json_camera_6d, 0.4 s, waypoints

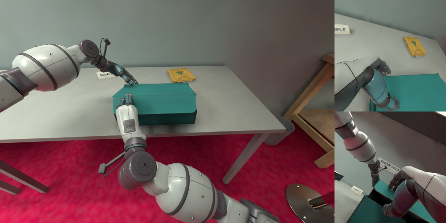R -156 0 531, -19 -23 95, -10 -96 -26, 55, tips 22 20 153, 30 95 155, 6 95 154. L -196 -161 742, 73 66 17, 5 20 -98, 89, tips 21 -3 153, 30 -112 154, 6 -113 155. Base. Head -5 42. Camera 490, 0 -74 -67
{"right": {"position": [-0.156, 0.000, 0.531], "rotation": [-0.976, 0.146, -0.161, -0.101, -0.961, -0.256], "gripper": 0.055, "thumb": [0.022, 0.020, 0.153], "index": [0.030, 0.095, 0.155], "middle": [0.006, 0.095, 0.154]}, "left": {"position": [-0.196, -0.161, 0.742], "rotation": [0.685, -0.720, -0.114, 0.049, 0.201, -0.978], "gripper": 0.089, "thumb": [0.021, -0.003, 0.153], "index": [0.030, -0.112, 0.154], "middle": [0.006, -0.113, 0.155]}, "base": [0.000, 0.000, 0.000], "head": [-0.089, 0.734]}

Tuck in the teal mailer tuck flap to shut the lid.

{"right": {"position": [-0.156, -0.001, 0.543], "rotation": [-0.976, 0.145, -0.163, -0.101, -0.962, -0.253], "gripper": 0.054, "thumb": [0.022, 0.021, 0.153], "index": [0.030, 0.094, 0.155], "middle": [0.006, 0.096, 0.155]}, "left": {"position": [-0.196, -0.162, 0.743], "rotation": [0.685, -0.720, -0.113, 0.049, 0.200, -0.978], "gripper": 0.089, "thumb": [0.021, -0.003, 0.153], "index": [0.030, -0.113, 0.154], "middle": [0.006, -0.113, 0.155]}, "base": [0.000, 0.000, 0.000], "head": [-0.090, 0.732]}
